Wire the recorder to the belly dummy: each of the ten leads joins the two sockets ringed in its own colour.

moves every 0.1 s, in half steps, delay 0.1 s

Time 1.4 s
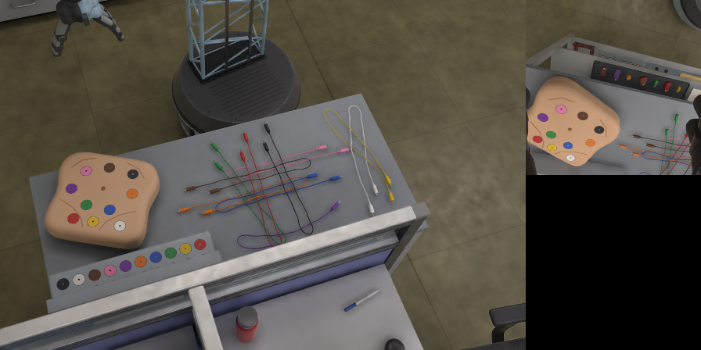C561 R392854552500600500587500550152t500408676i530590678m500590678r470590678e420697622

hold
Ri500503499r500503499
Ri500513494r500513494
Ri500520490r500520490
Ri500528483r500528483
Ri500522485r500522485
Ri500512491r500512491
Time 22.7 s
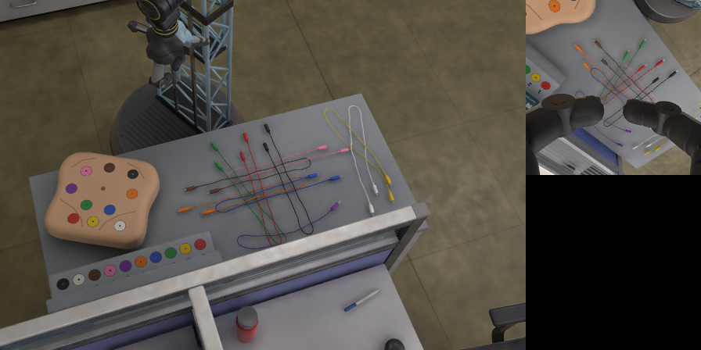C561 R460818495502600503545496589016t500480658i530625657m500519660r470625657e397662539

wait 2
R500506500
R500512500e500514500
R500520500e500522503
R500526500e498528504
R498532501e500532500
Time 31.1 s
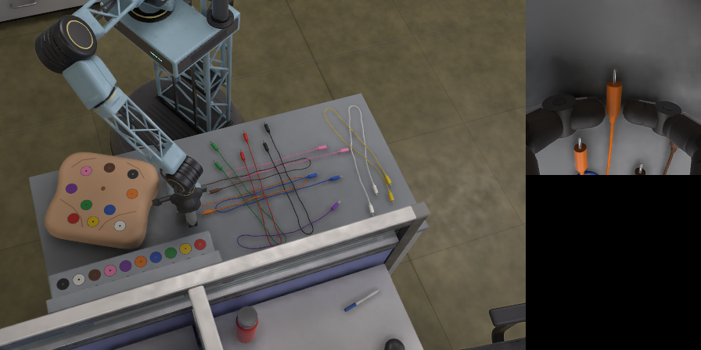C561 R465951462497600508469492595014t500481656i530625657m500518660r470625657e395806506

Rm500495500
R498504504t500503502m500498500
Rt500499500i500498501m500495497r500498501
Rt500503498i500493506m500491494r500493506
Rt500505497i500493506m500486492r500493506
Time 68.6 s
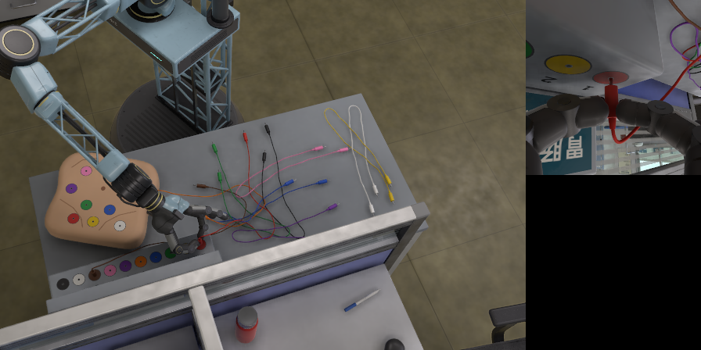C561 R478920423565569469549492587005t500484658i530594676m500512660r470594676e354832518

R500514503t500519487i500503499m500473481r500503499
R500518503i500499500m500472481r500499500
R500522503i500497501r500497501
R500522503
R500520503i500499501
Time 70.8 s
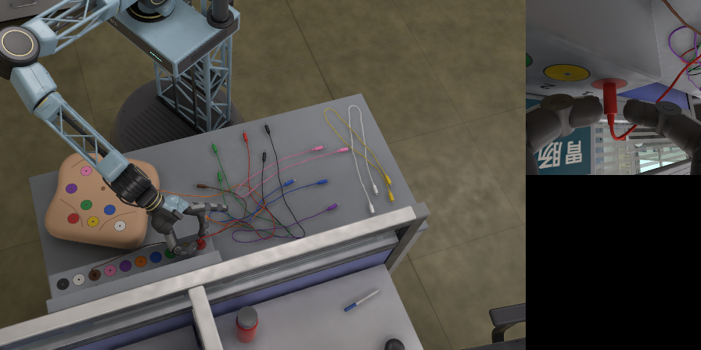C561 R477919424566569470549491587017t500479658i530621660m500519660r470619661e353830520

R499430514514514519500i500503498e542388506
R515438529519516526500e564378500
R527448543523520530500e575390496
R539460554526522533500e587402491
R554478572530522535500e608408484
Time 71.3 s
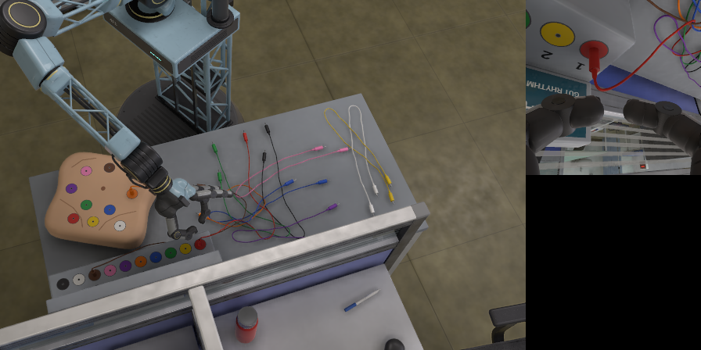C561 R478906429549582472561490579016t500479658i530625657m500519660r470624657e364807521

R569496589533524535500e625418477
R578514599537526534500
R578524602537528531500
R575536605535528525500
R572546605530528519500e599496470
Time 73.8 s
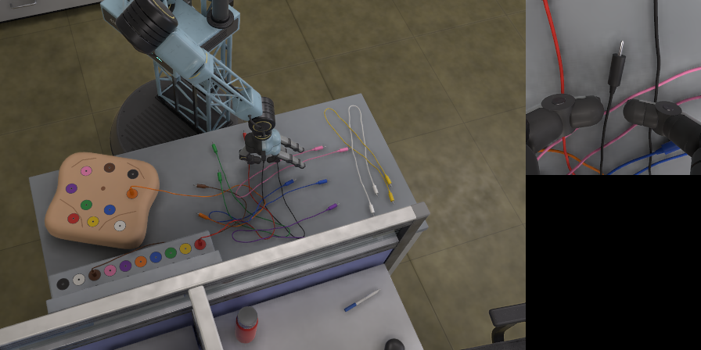C561 R527946506509600500600491503016t500479658i530625657m500519660r470624657e447788511

R503518521500520500500
R504522523500520500500
R503524516500514500500
R501520507
R498512501
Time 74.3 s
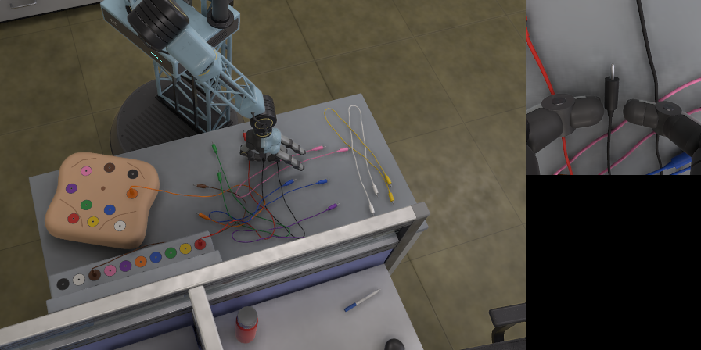C561 R528950510509600499599491490016t500479658i530625657m500519660r470624657e453787513

Rt500501501m500498500
Rt500503501m500495500
Rm500495500
Rt500503501m500495500
Rt500502501m500495500
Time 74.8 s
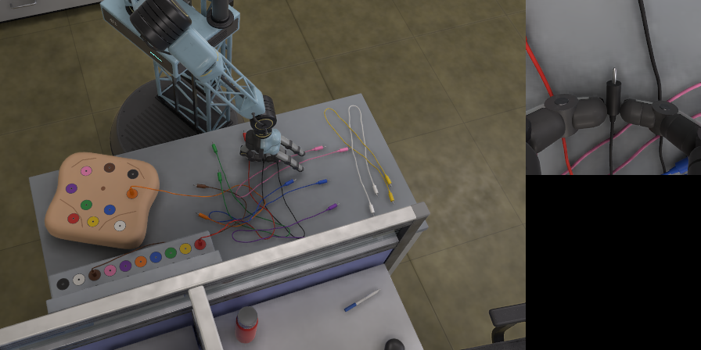C561 R527951510509600499599491489009t500483657i530625657m500515660r470624657e454788513

Rt500499500i500499501m500497498r500500501
Rt500502499i500495504m500492495r500496504
Rt500505497i500493506m500488492r500493506
Ri500493506r500493506
Rt500507498i500492506m500488494r500492506
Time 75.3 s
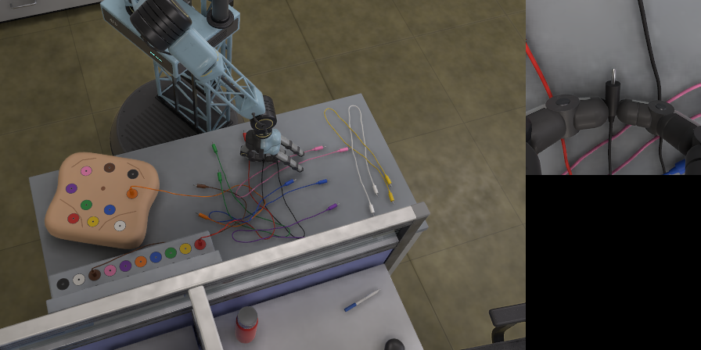C561 R528951510509600499599491489005t500484656i530620661m500512659r470620661e454788513

Ri500492506r500492506
Ri500492506r500492506
Ri500492505r500492505
R501500502t500508497i500492505m500486493r500492505
R501488502t500510496m500482490r500492505
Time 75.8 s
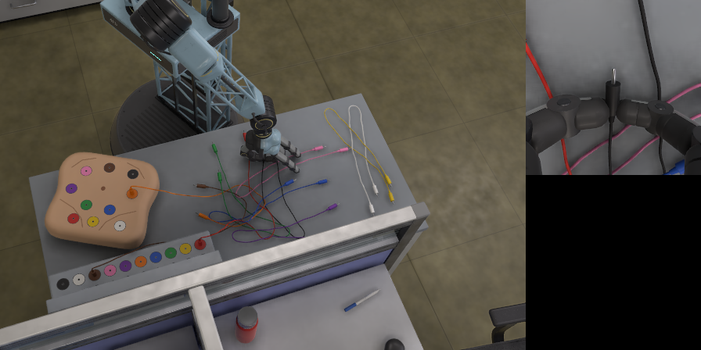C561 R528951510509600499599491489005t500484656i530609669m500512659r470608670e454788513

R497470500t500510495i500493504m500482489r500492505
R487446498498496501500t500511495i500494503m500481489
R472432492498492501500t500509495m500483490r500497501e439462515
R450434485500480500500t500507497i500497501m500487493r500501499e411468510
R428444478500470500500t500505498i500500499m500490495e395478506
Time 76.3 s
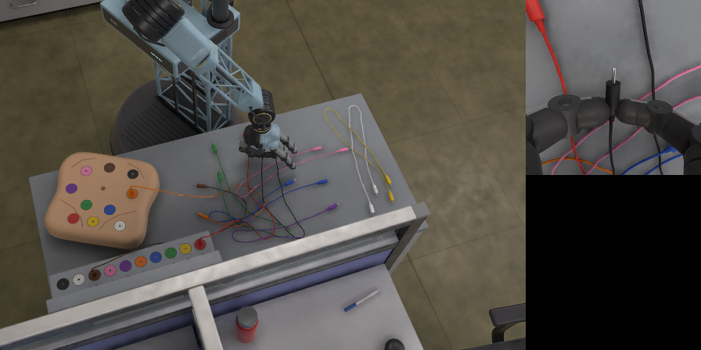C561 R524940509509600498599491493004t500485657i530600674m500512660r470599675e443780516

R415452475501464502500i500503498r500504498e386484509
R411454474501462502500i500505497r500504498e383488511
R408456473503460500500t500506497i500505497r500504497
R407458472500460500500
R408458473500460500500
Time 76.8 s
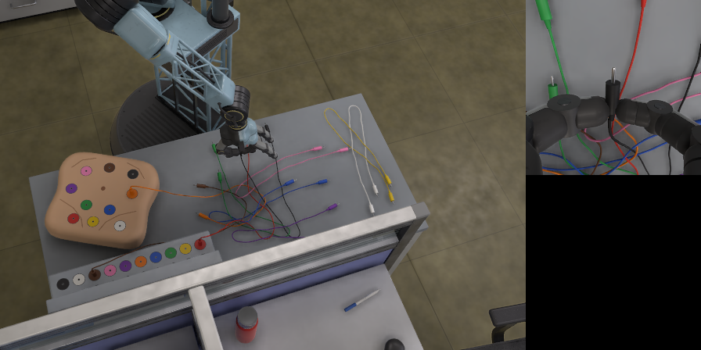C561 R503928503509600502596491526005t500484658i530604671m500512660r470604672e414777520

R407456475501460502500
R406456473501458502500i500502500r500502499
R404458472500458500500
R407462475496462498500e408490550
R407464475492466494500e412488557
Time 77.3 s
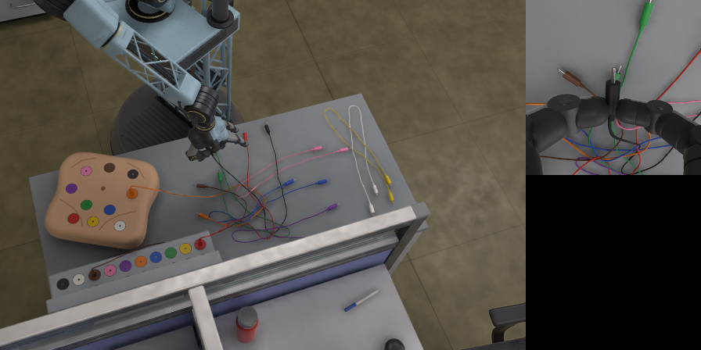C561 R481918496508600504582491556005t500484658i530607670m500512660r470607670e392776527

R408468476489468491500e416482568
R407472478485470486500i500501499e427472581
R404476480482474482500e438464593
R408480482482480479500e437470592
R412488484482484476500i500499500e430490584
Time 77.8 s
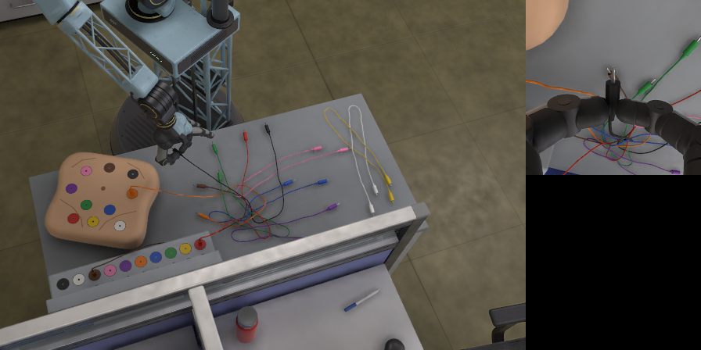C561 R455909489520598495561491579005t500484658i530608670m500512660r470607670e368769550

R415496484482488476500e419510578
R417498487482490476500e411526574
R421500489483494475500e408540571
R424504489483498475500e395562572
R429506488483500475500e384586574
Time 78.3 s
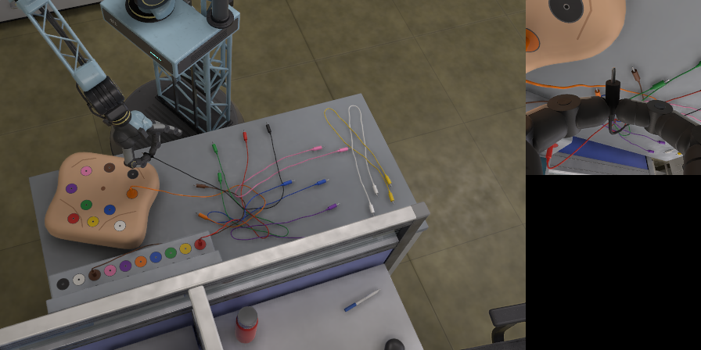C561 R435908485541590484552491585005t500484658i530606670m500512660r470607670e345777568

R446518486482500473500e393600560
R467532483482502470500e408610543
R493544480482502470500e422614523
R516550478483502475500
R527552485489502481500
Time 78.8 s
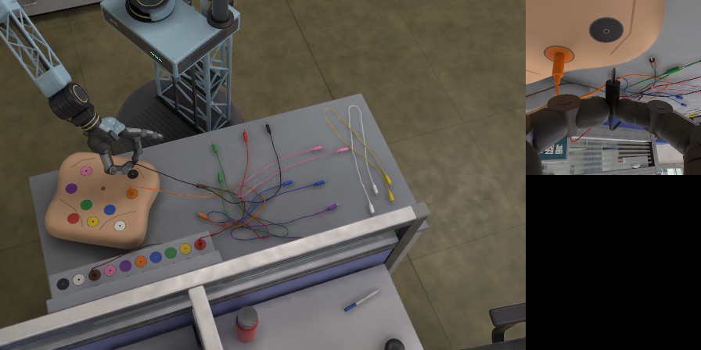C561 R426914480561574472550491586005t500484658i530606670m500512660r470607670e323804577

R522546492494500490500
R507532499496500495500e483546496
hold
hold
hold
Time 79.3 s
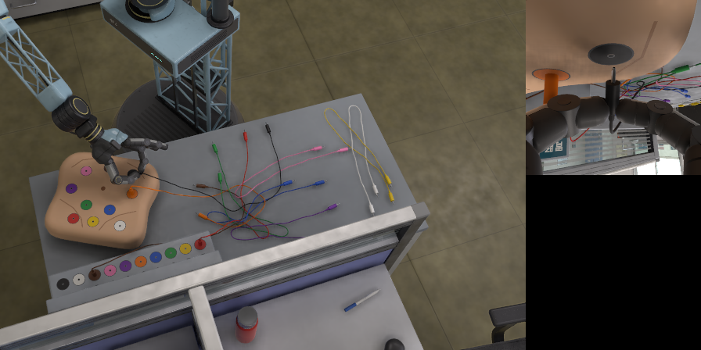C561 R429923479566568468550491586005t500484658i530606670m500512660r470607670e319815575

hold
R500500500
hold
hold
hold
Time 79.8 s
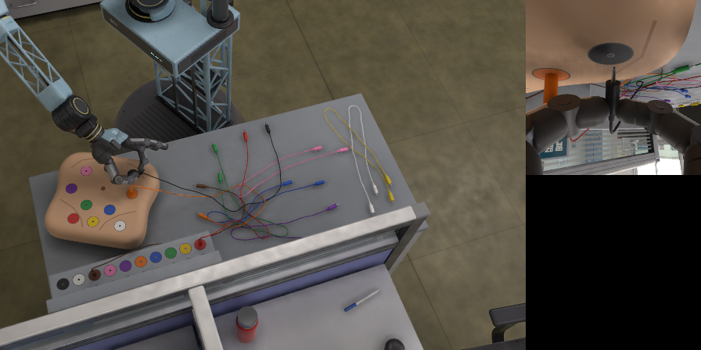C561 R430923479566568468550491586005t500484658i530606670m500512660r470607670e319815575

R500500500
R500502500
R496508501
R493514501
R491514502
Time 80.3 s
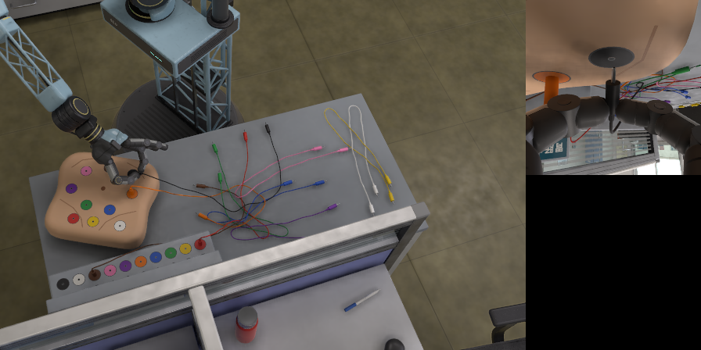C561 R429924479566568468550492586005t500484658i530606670m500512660r470607670e318816575

R493510504
hold
R498502501
hold
hold
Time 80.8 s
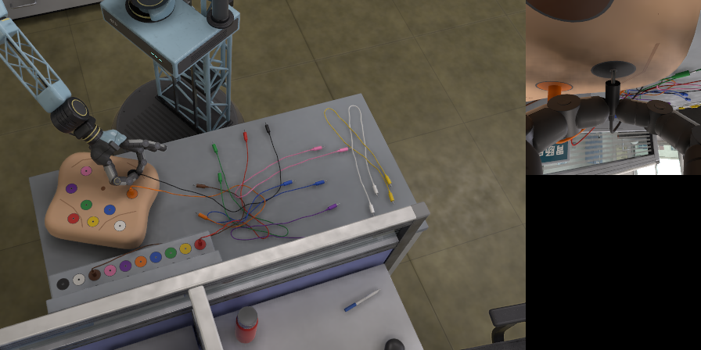C561 R428925479566568468550492586005t500484658i530606670m500512660r470607670e318817575

hold
R495500504
R492498507
R488496510501500502500i500499501r500498501
R486496512503500503500i500498502r500497502
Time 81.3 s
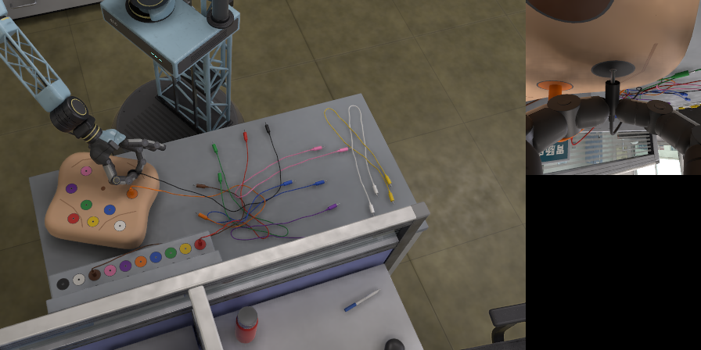C561 R427925480566568468550492586005t500484658i530606670m500512660r470607670e317817577

R482496513505500506500t500506496i500496502r500496503
R482496513506500510500t500507495i500495503m500489494r500495503
R483496514509498513500t500508495i500495502r500494503
R488498510509498513500i500494503
R492500507r500495502
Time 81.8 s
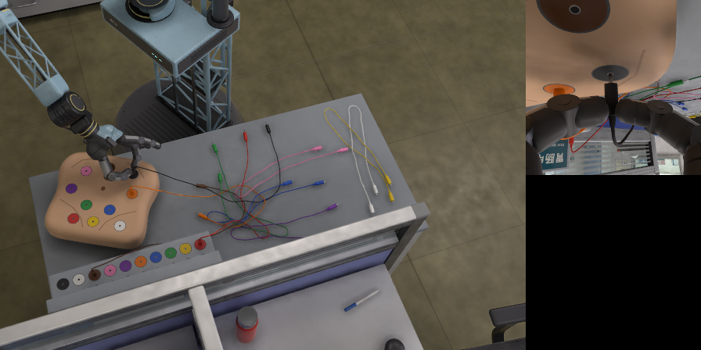C561 R423924483560575473550492586005t500484658i530600674m500512660r470600674e322806576

R497500503503500503500i500496502r500496502
Rr500496502
Ri500498501
Rt500509494i500501500m500487492r500501500
R498504501501500504500t500511493i500504498m500484490r500504498
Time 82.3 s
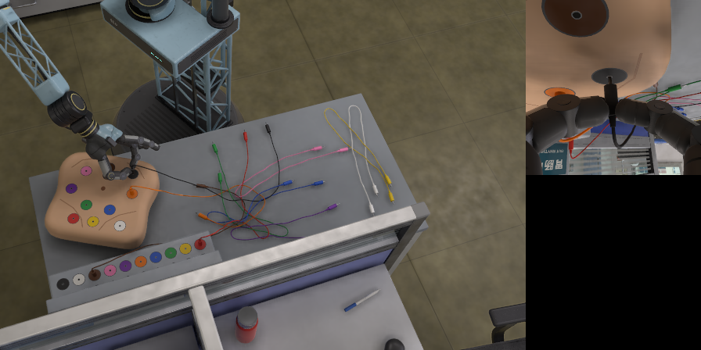C561 R423924483559576474550491586005t500484658i530596676m500512660r470596676e323804576

R497508503502500506500t500512493i500506497m500482490r500506497
R497514503504500505500i500506497m500482489r500506497
R498518501t500513492m500481488
R498522501m500480487
R501522502
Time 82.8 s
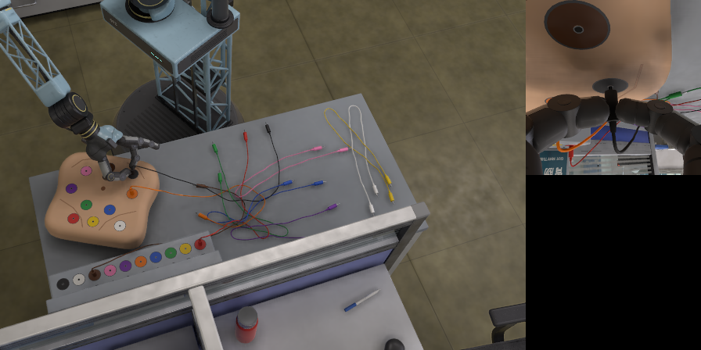C561 R422927483557578475550491586005t500484657i530603672m500512661r470602673e325803573

R501516502t500514492m500478486
hold
Rt500514491i500499500m500477485r500499500
hold
Rt500515491i500498501m500476484r500498501
Rt500508496i500500501m500487493r500500501
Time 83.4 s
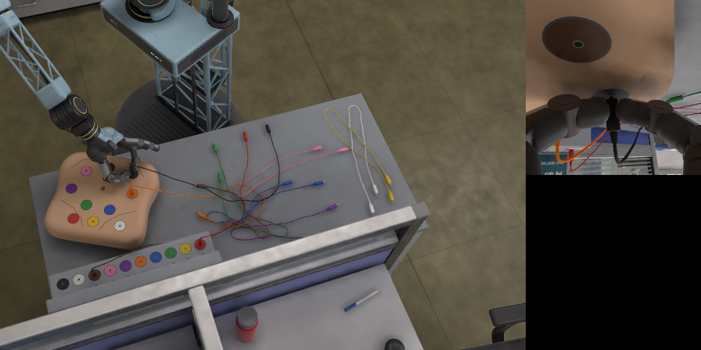C561 R422928483557578475550491586005t500484658i530602673m500512661r470602673e325804572

R501500502t500500501i500501500m500499500r500501500
R503498500t500499500m500501500
R506496498t500499500
R509492495t500499499m500502500
R509490495t500498499m500502500
R507492496t500496500m500504500
Rt500496500m500504500
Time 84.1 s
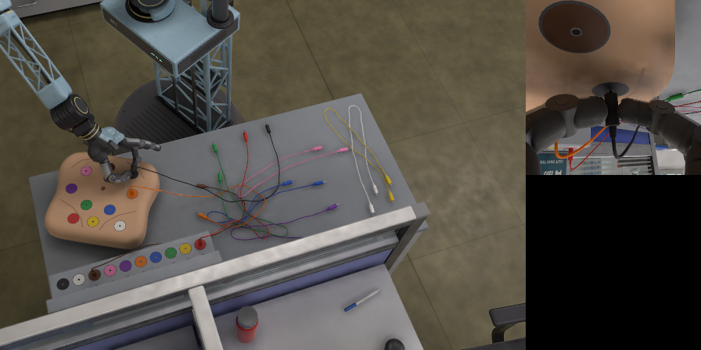C561 R423927483557578475550491586009t500482657i530603673m500514661r470602673e326802571

R502498499t500496500
Rt500502500i500522484m500497499r500522484
Rt500506500m500493499
hold
Rt500505500m500499499r500507494
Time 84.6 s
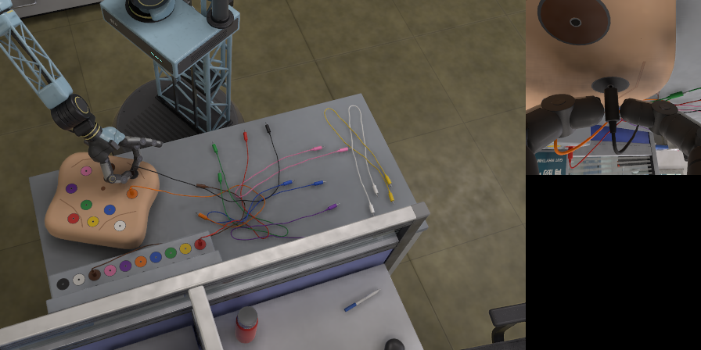C561 R423927483557578475550491586009t500482658i530621660m500514661r470620660e326802571

Rt500505497i500499501m500489493r500500501
Rt500511493i500493506m500479486r500495504
R500502500t500516489m500471479r500493506
R501506502i500492506m500473481r500492506
R500514503t500518489i500492506m500472481r500492506
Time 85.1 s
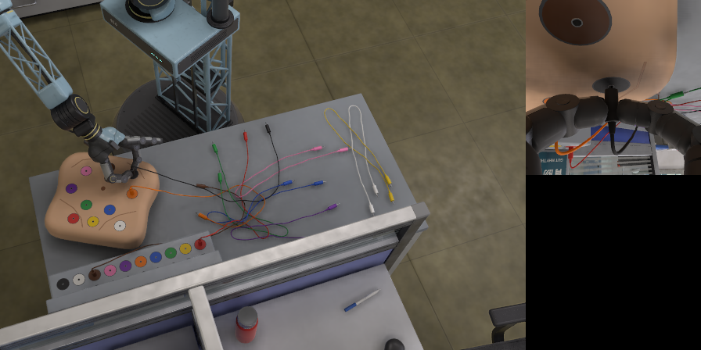C561 R423927482557578475550491586006t500483658i530618663m500512659r470619662e326802571

R500520503i500492506r500492506
R500524503i500492505r500492505
R501518502i500492505r500492505
Ri500492505r500492505
Ri500492505r500492505
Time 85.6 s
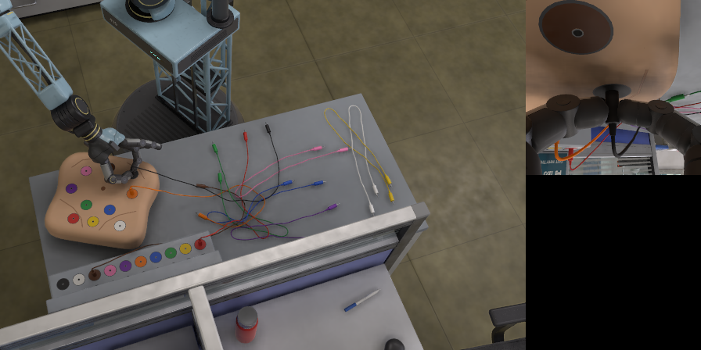C561 R423928482557578474550492586006t500484657i530606671m500513659r470607670e326803570

Rr500492504
hold
R501512502r500495502
R501508502t500513493m500478487
R501504502t500505497m500491496r500501500
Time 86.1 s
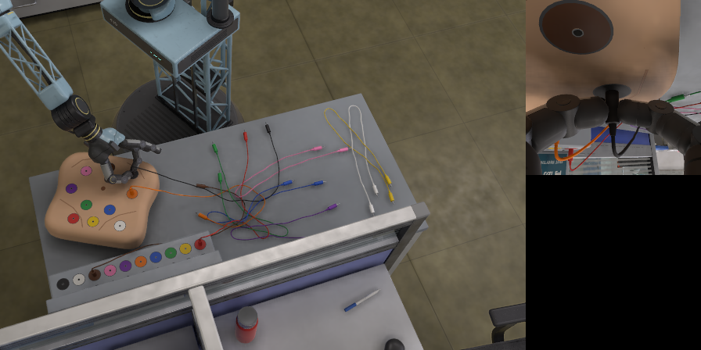C561 R423928482557578474550492586006t500484657i530599675m500512659r470597675e326803570

R501502502t500499500i500501500m500499500r500502499
Rm500501500
R502502499t500499500
Rt500499500i500499500m500501500
Rt500497500m500502500r500501500
Rt500496500m500503500
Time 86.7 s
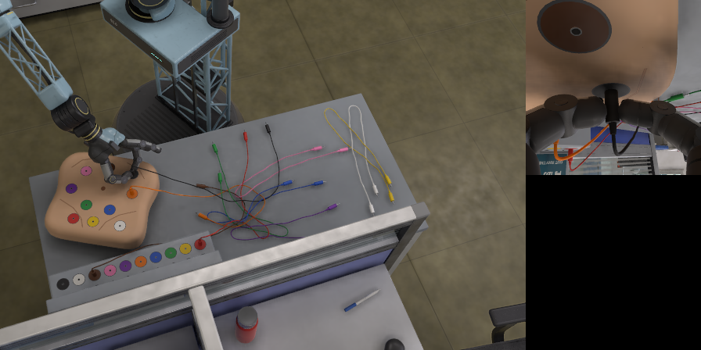C561 R423928483557578475550491586010t500482657i530599675m500515660r470598674e326803571

Rt500496500
R498498501t500499500i500502499r500501499
R494486505t500501500i500513492m500502500r500513492
R489470509i500515490r500516490
R486442512502498506500i500514490r500519488
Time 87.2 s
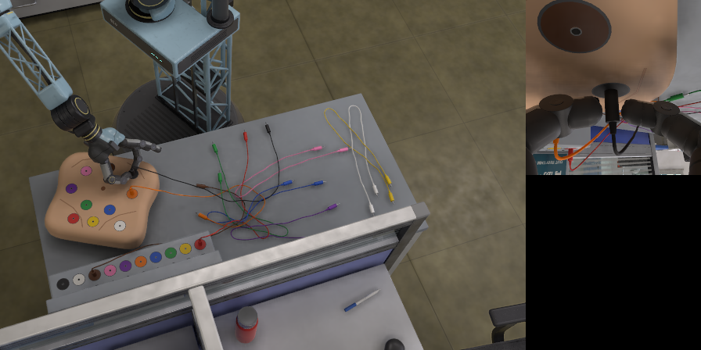C561 R423926483557578475550491586016t500479657i530606671m500518660r470606671e325802573

R492420507506498510500t500500501i500514490r500513490
R528414486510496518500i500511492r500509493e561410485
R565428468514496522500i500508494r500505495e590410436
R594458453514496522500r500503497e591442400
R605484447513496521500i500501499e572488388
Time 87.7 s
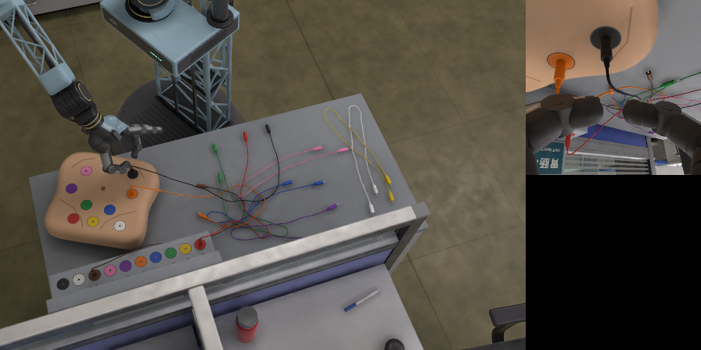C561 R429909481546587482549491587016t500479658i530624658m500518660r470623658e341783566

R605502447511496519500e556526381
R603510445510496518500e549548379
R602518449510498518500r500501500e546564379
R591528453510498518500e547578383
R583540458507498518500e559570391
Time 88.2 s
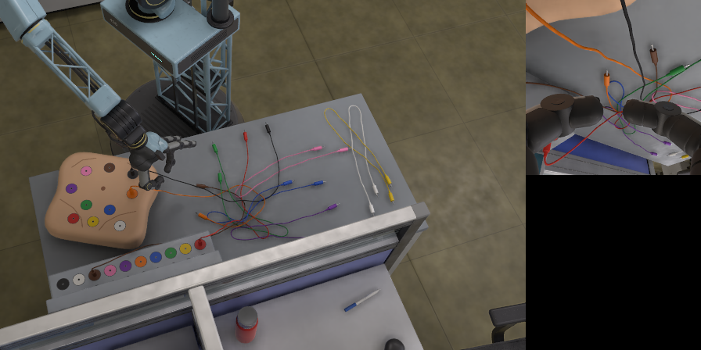C561 R455911468532595493548490587016t500479658i530624657m500518660r470625656e354796536

R579550460507496518500e580550400
R575562464507496518500e596534406
R569574467509498516500e601538412
R560576469509498516500e595542423
R554576474506498516500e589546431
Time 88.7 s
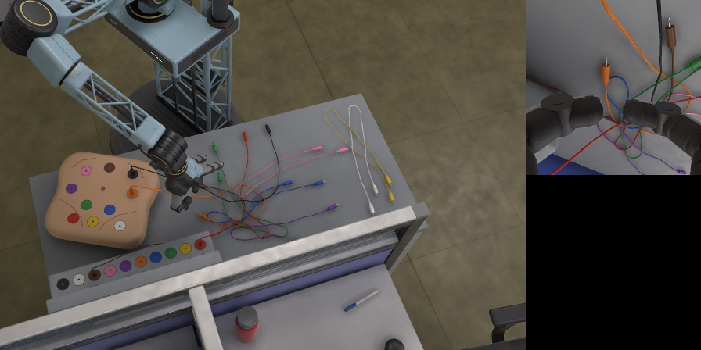C561 R472924459519598501547491588016t500479658i530624657m500518660r470625657e372806516

R549576477506498516500e585548440
R540574482505498515500e577548449
R524560488505498512500
R509542495
R499520498500500503500
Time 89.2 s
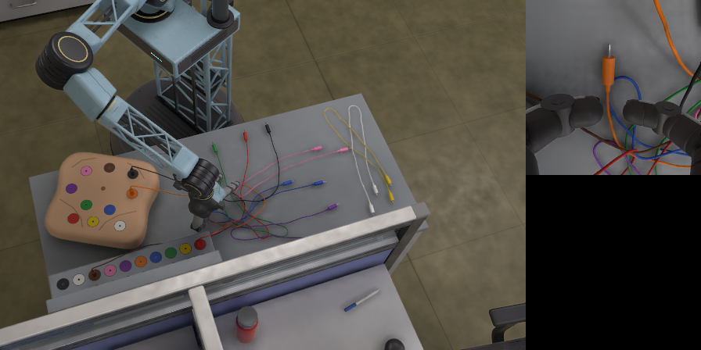C561 R483944454505600508546491588016t500479658i530624657m500518660r470625657e393820501

R498506501
hold
hold
hold
R498502501
R490508506500502500500
